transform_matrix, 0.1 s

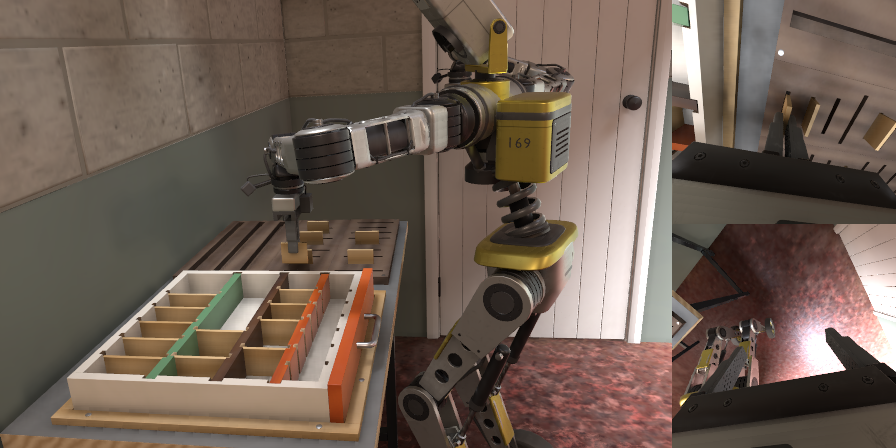R 270 -395 210, 0 0 -100, 0 -100 0, 110. L 322 343 56, 0 0 -100, 44 -90 0, 5. Base. Camera -431 1212 455, 57 -77 -30, -82 -58 -6
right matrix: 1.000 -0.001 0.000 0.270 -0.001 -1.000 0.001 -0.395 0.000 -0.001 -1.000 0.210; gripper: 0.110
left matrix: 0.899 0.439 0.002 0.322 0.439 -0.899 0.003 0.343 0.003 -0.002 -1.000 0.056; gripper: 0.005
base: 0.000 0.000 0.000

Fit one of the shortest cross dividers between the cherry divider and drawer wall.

left matrix: 0.899 0.438 0.001 0.309 0.438 -0.899 0.002 0.357 0.002 -0.001 -1.000 0.090; gripper: 0.000
